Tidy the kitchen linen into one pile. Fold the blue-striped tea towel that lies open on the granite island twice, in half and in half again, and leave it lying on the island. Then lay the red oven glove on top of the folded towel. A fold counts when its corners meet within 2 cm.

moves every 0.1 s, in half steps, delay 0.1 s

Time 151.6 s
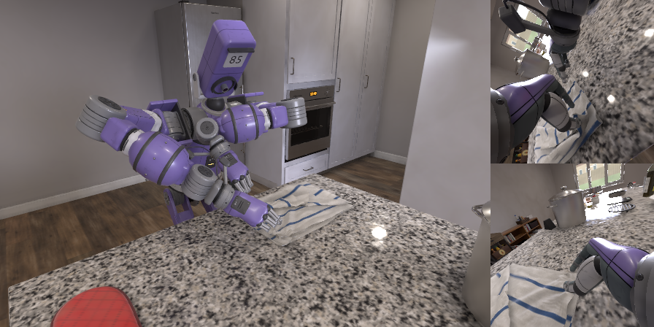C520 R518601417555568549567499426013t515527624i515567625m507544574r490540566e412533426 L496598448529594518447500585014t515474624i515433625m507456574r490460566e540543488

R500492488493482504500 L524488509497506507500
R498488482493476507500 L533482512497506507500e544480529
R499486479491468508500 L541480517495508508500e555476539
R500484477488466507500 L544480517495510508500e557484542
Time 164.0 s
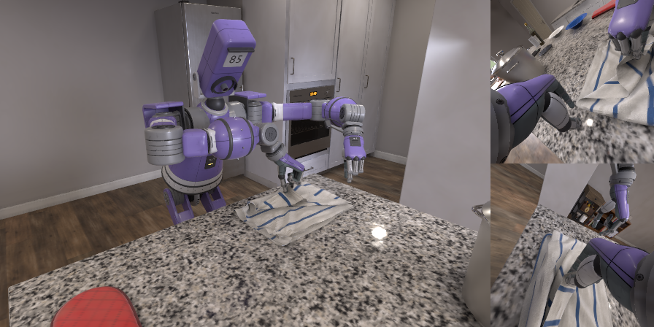C520 R536603467495600499595505531000t515539625i517552626m507544564r490542557e450550423 L587596475500600500512500599014t515474624i515433625m507456574r490460566e584556571

R500492493501496497500r500501499 L499496498
R499482484501490494500r500501499e483496496 L498492497
R499468472505482492500e472496494 L494488494
R500460462505476490500 L491484494
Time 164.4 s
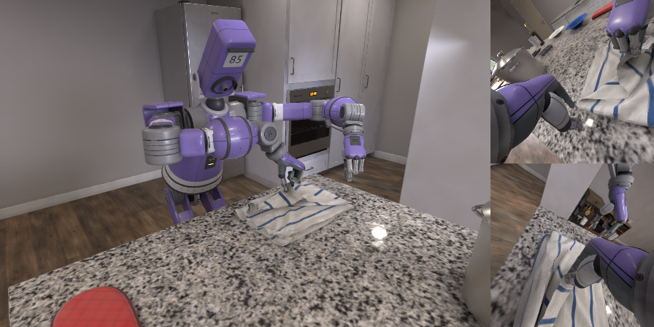C520 R536599464498600500593502537000t515539625i517552626m507545563r490543556e447549422 L586595474500600500512500599014t515474624i515433625m507456574r490460566e584556571

R499458453507472489500 L488480491
R496462448509468488500 L485478488
R493474443509468488500 L479478482
R489486436509466488500 L473478479
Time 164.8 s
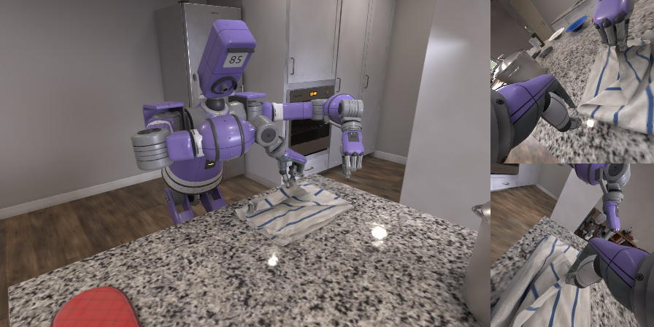C520 R535591454507600506583491556000t515539625i517552626m507545563r490543556e441554421 L583591472500600500512500599014t515474624i515433625m507456574r490460566e585555568

R486500436510468489500 L468480475
R485504434510468489500 L467482473
R485508434510468489500 L464482473e502488473
R485508434508470490500 L464484473e501484471
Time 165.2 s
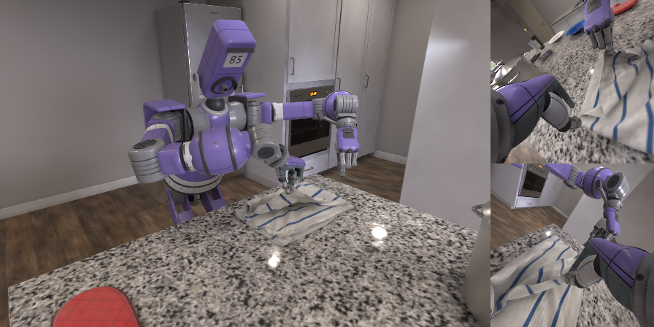C520 R532592440513598515567480572000t515539625i517552626m507545563r490543556e441561421 L576587467500600500512500599014t515474624i515433625m507456574r490460566e585553563

R486514440509472492500 L466486472
R487518445507476493500 L466490472
R488524454508480495500 L468496475
R488524458507484496500 L468500475
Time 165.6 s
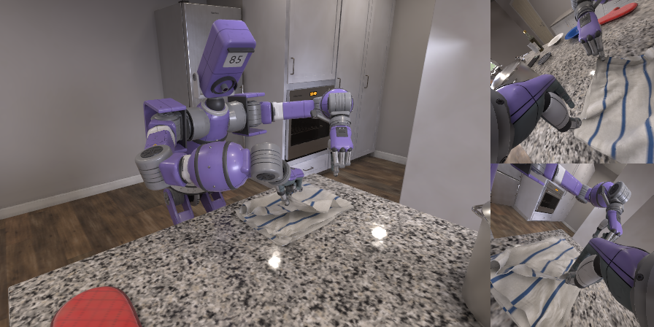C520 R529595429515596524552471580000t515539625i517552626m507545563r490543556e445565422 L569585461500600500512500599014t515474624i515433625m507456574r490460566e585551557

R488526462507486496500 L470504479
R488528465507486496500 L470506479
R488532465507488496500 L471506476
R488532465505488497500 L471506476
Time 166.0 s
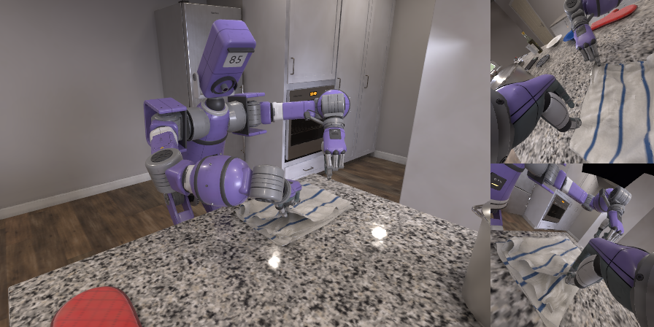C520 R527601422516594531543465583000t515539625i517552626m507545563r490543556e451568424 L563586457500600500512500599014t515474624i515433625m507456574r490460566e585551551

R489530471503490498500 L477506482
R493524478503494498500 L484504489
R495522484502496499500 L491502494
R497520488 L495500496
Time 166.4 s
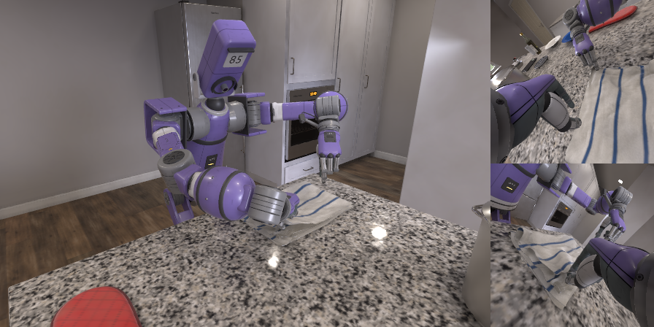C520 R525606417516592535538462584000t515539625i517552626m507545563r490543556e458569426 L559586454500600500512500599014t515474624i515433625m507456574r490460566e584551547

R496520490
R497518492
R500512496
hold
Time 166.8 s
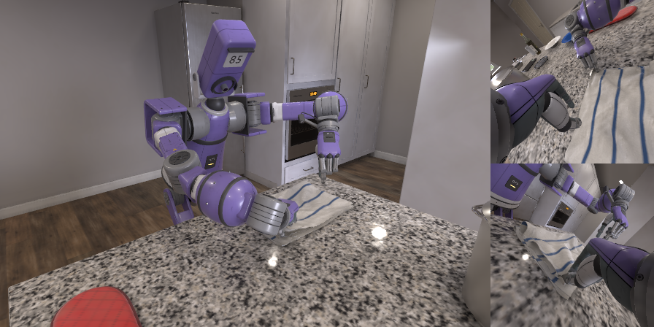C520 R525610416516593534538462585000t515539625i517552626m507545563r490543556e460570427 L559586453500600500512500599014t515474624i515433625m507456574r490460566e584551547

hold
hold
L486502497498500501500t500494500i500504500e499490498
L470502493498498501500t500489500i501510500e499490494
L448502488496494500500t500496499i500503499r500500499
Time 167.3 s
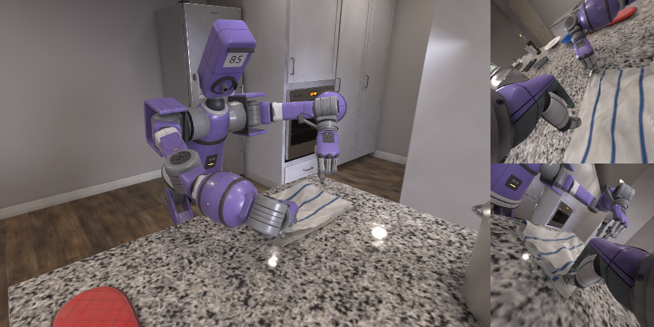C520 R525610416516593534538463585000t515539625i517552626m507545563r490543556e460570427 L556586453500600499512501599007t515469625i515437625m507456574r490460566e584550547

L428506483494492501500t500491498i501508498m500500498r500500498
L416508482493492500500t500497500i500503500m499500500r500501500
L412506479493492500500t500498501i500501501r500500501
L409506479491492501500t500500501i500501501m500500501
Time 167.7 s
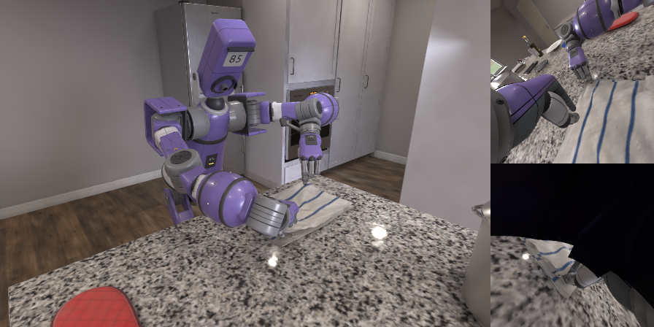C520 R525610416515593534538463585000t515539625i517552626m507545563r490543556e461569428 L540588449500600495506505600000t515463624i516442625m506456574r490460566e583550539

L412508479491490501500t500497499i500503499e482496441
L421514476491490501500t501490497i502509497m500500497r500500497e478498438
L430520471491492501500t500498500i500501500m500501500r500500499e475506438
L440528464491492501500t500496499i500503499m500500499r500500499
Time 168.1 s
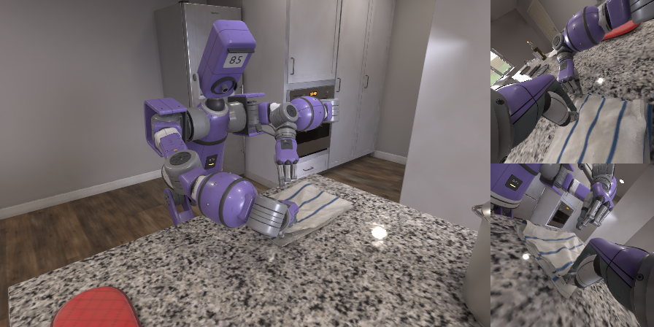C520 R525610416516593534538463585000t515539625i517552626m507545563r490543556e460570427 L524590444500599489499511599000t516459623i517446624m506456573r490460564e578550526

L448536462491492501500t500499500i499500500m500500498r500499498
L453540459490492499500t500504501i500498501m500500501r500500501
L453540459490494499500m500500502
L457538461492492498500
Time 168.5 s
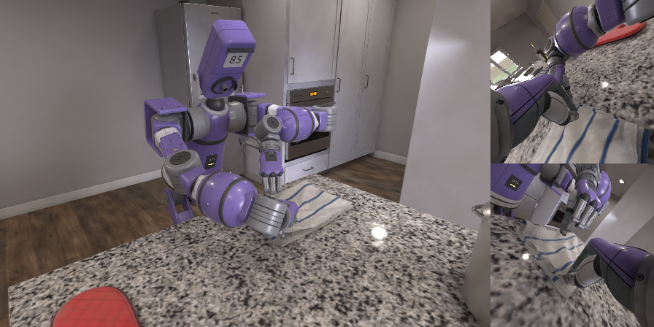C520 R525610416516593534538463585000t515539625i517552626m507545563r490543556e460570427 L513598435501598482494518598000t515462624i516444625m506457574r490460565e572556514

L460538462493492500500r500500501e466526453
L468538471493494500500e471524464
L482536483
L491532494
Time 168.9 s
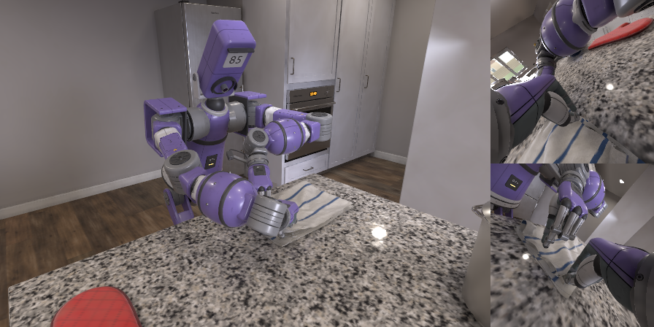C520 R525610416516593534538463585000t515539625i517552626m507545563r490543556e460570427 L507605429502598478490522597000t515463625i516444625m506456574r490460566e566561507

L499528498
L500516500
L500506500
hold
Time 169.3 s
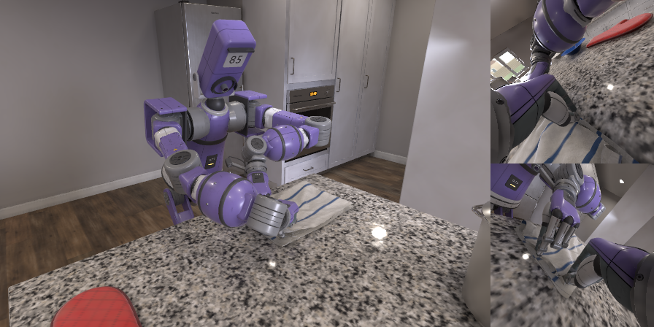C520 R525610416516593534538463585000t515539625i517552626m507545563r490543556e460570427 L507609429502598478490522597000t515463625i516444625m506456574r490460566e566564507

hold
R496500505 L500506500
R493500511 L499514498
R491502515e467504488 L499518498
R491504515 L499516498
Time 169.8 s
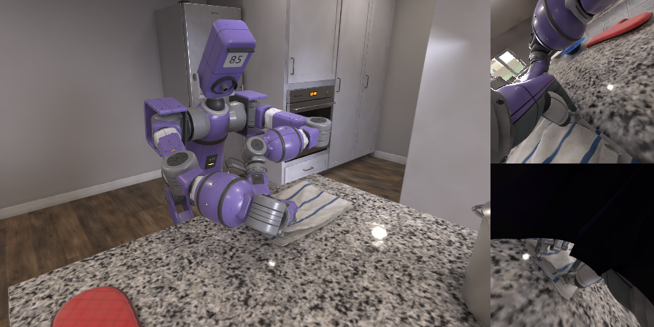C520 R524610417516593534538463585000t515539625i517552626m507545563r490543556e456571426 L506611429502598478490522597000t515463625i516444625m506456574r490460566e565565507

R493506511 L500512500
R497512507 L500508500
R500512500
R502510496 Lt500501500
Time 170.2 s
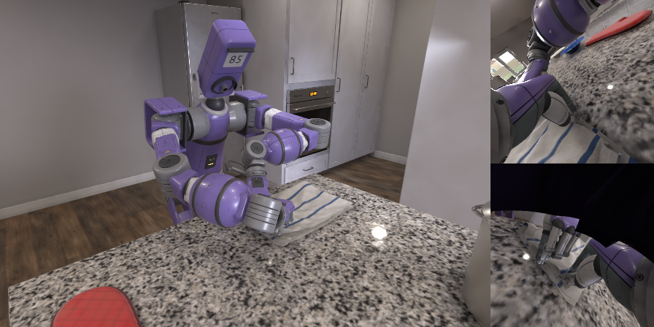C520 R523612419516593534538463585000t515539625i517552626m507545563r490543556e453572425 L506613429502598478490522597000t515462624i516444625m506456574r490460566e565566507

R505506492
R506504491
R507502489
R507502489 Lt500503501
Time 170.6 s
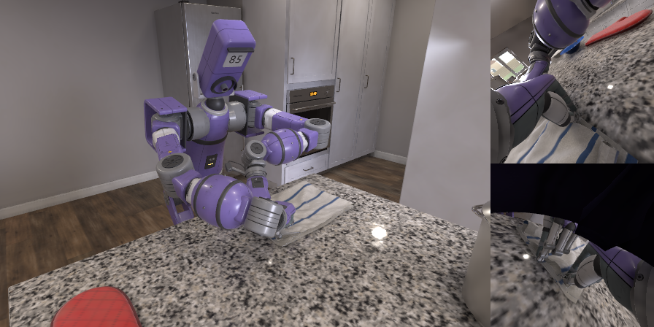C520 R524612418516593534538462585000t515539625i517552626m507545563r490543556e457571426 L506613429502598478490522597000t515461624i516444625m506456574r490460566e565566507

R507502489
R507502489 Lt500504501
R509502488
R507502489
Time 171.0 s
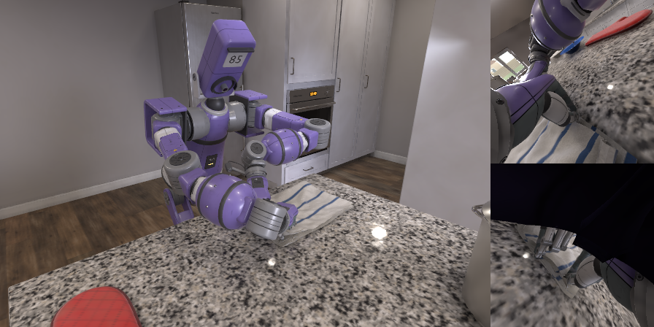C520 R525612416516593534538462585000t515539625i517552626m507545563r490543556e462570428 L506613428502598478490522597000t515461624i516444625m506456574r490460566e565566507

Lt500505501
Lt500505502
hold
Lt501506502
hold
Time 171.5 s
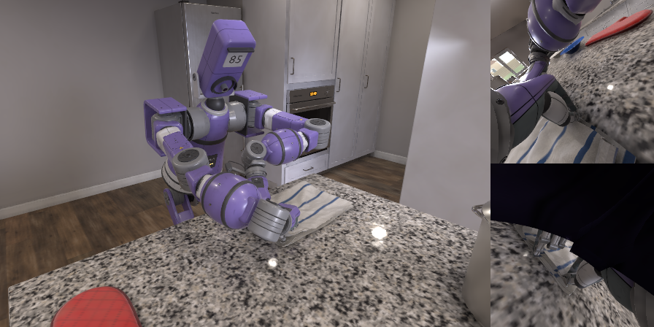C520 R526612415515593534538463585000t515539625i517552626m507545563r490543556e465569429 L506613428502597478490522597000t515461624i516444625m506456574r490460566e565566507

L500506500500500500500
hold
Lt501507501
hold
R500496500
R498492501500502500500 Lt501507502
R498492504500508500500
R494496509500514500500
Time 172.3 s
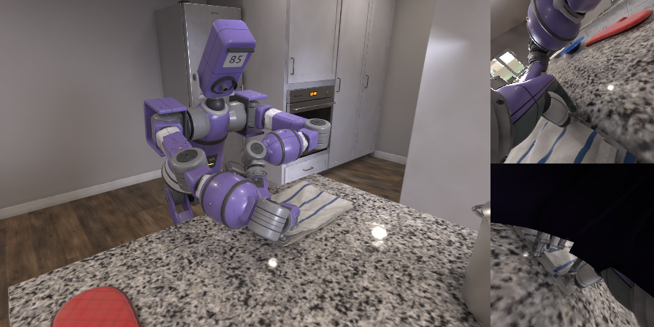C520 R525611415516593534539463584000t515539625i517552626m507545563r490543556e461570427 L506613428502597478490522597000t515462624i516444625m506456574r490460566e565566507

R492500510500516500500
R492502510502516499500
R495504508502512499500
R498508504
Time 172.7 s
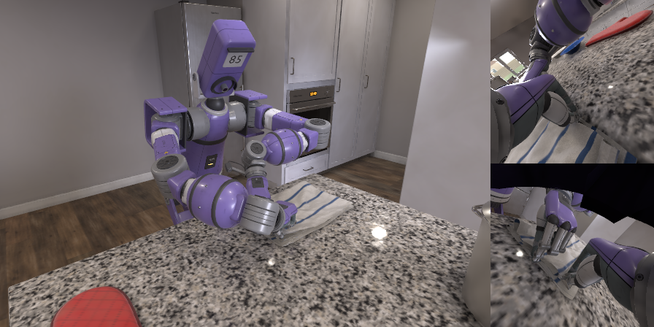C520 R524611417519593532548463580000t515539625i517552626m507545563r490543556e449573424 L506613428502597478490522597000t515462624i516444625m506456574r490460566e565566507

R502508499500502500500 Lt501507502
R503506493 L501506502
R504504491
R505504490
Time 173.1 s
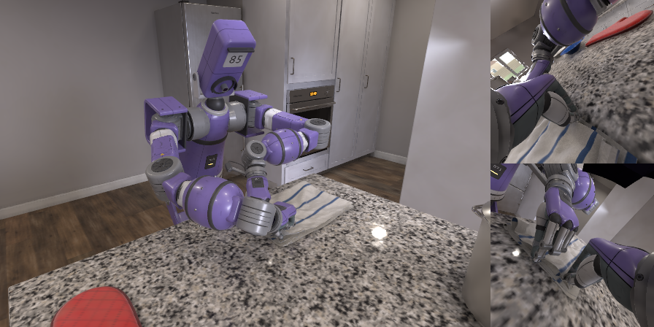C520 R524612416520593532549463579000t515539625i517552626m507545563r490543556e450573425 L506613428502597478490522597000t515463625i516444625m506456574r490460566e565566507

R504504488
R504504488
R504504488
R504502488
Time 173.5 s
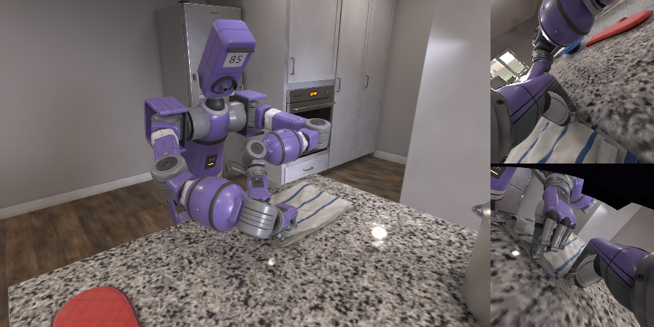C520 R525612415520593532549462579000t515539625i517552626m507545563r490543556e453573425 L507613428502597478490523597000t515462625i516444625m506456574r490460566e565566507

R504502488
R505500490
R503496493
R501492497
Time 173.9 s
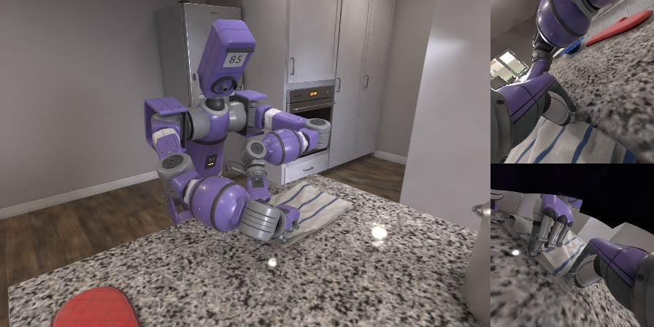C520 R526612413520593532549463579000t515539625i517552626m507545563r490543556e456571426 L507613428502597478490522597000t515462625i516444625m506456574r490460566e565566507

hold
hold
hold
R500498496500504500500 Lt500507501
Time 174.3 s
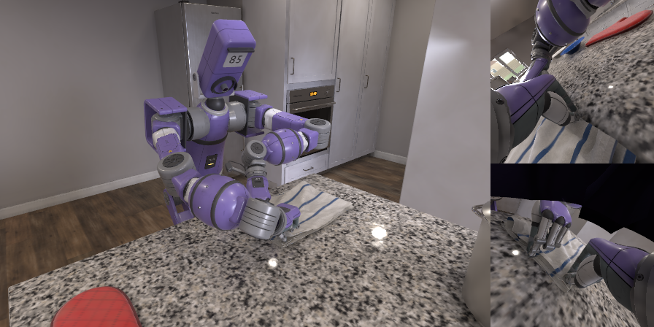C520 R526611412520593532549463579000t515539625i517552626m507545563r490543556e456571426 L507613428502597478490522597000t515463625i516444625m506456574r490460566e565566507

R497496495498506501500t501511496i501491496m500499503r500499502
R497496495497508502500t501498498i500504499m500499506r500499505
R495496496497508502500t500489500i498513500m500497508r500498509 Lt500507501
R497496495497508502500t500487500i498515500r500498508
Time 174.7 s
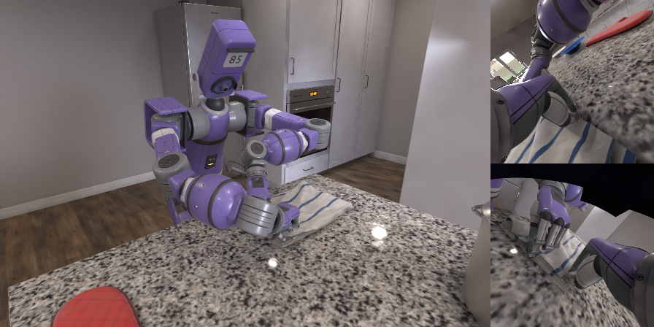C520 R525610411520594529553465577000t515537624i516556625m507543569r490541561e452571425 L507613428502597478490522597000t515463624i516444625m506456574r490460566e565566507

R497496495497508502500m500499504r500499505e477492493
R497498495497508502500i500504500
R495496496497508502500t500499500m500501502r500500501 Lt500506502
R495498496497508502500
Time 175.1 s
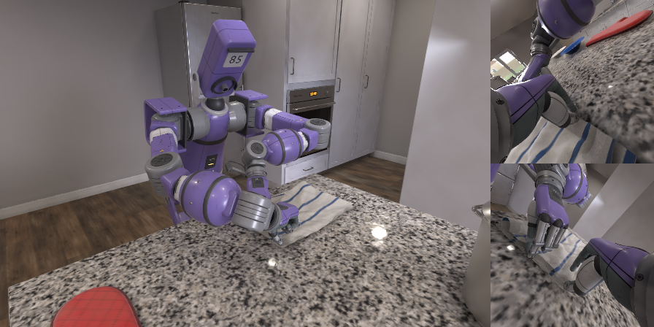C520 R525609410520595526558468575013t515527624i515567625m507542572r490540566e448570423 L507613428502597478490522597000t515464624i516444625m506456574r490460566e565566507

R497498495497508502500
Rm500501501
R499498498
R498492497499504503500 L500500500t500505501
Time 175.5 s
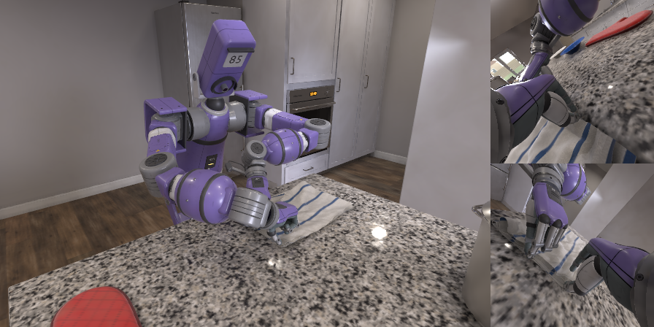C520 R524609410520595523561469573013t515527624i515567625m507543574r490540566e445570423 L507613428502597478490522597000t515463624i516444625m506456574r490460566e565566507

R497486495496508505500 L500494500
R496478493494512506500 L500484500
R493472493491514508500 L499476503t500506501i499496500e502480499
R489470490491516508500 L501470506t500501500e507474503
